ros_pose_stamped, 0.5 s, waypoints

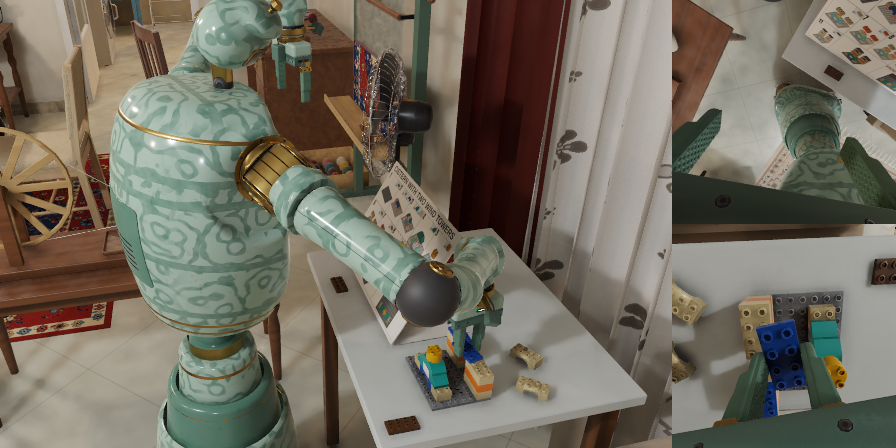R 394 -398 115, -1 0 -100, -99 12 1, 31. L 353 225 484, 1 2 -100, 1 -100 -2, 110. Base. Camera -320 -1088 932, 45 75 -49, 85 -52 -1
right_pose: {position: {x: 0.3943, y: -0.3978, z: 0.1149}, orientation: {x: 0.663, y: -0.749, z: -0.006, w: 0.004}}
right_gripper: {position: 0.0308}
left_pose: {position: {x: 0.3526, y: 0.2246, z: 0.4837}, orientation: {x: -1.000, y: -0.004, z: -0.003, w: 0.009}}
left_gripper: {position: 0.1100}
base: {forward: 0.0000, left: 0.0000, turn_left: 0.000}

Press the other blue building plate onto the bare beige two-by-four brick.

right_pose: {position: {x: 0.4159, y: -0.4113, z: 0.0919}, orientation: {x: 0.593, y: -0.805, z: 0.001, w: 0.005}}
right_gripper: {position: 0.0004}
left_pose: {position: {x: 0.3525, y: 0.2247, z: 0.4836}, orientation: {x: -1.000, y: -0.004, z: -0.003, w: 0.009}}
base: {forward: -0.0003, left: -0.0001, turn_left: 0.000}
